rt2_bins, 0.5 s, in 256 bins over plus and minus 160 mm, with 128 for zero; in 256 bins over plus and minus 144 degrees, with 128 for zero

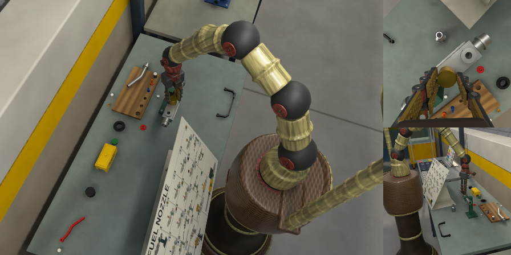R 528 -293 222, -7 6 -100, 69 73 0, 37. Base. Camera 374 526 1556, 2 -46 -89, -97 -23 9

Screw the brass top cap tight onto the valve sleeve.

0 127 129 127 126 125 128 194 128 128 128
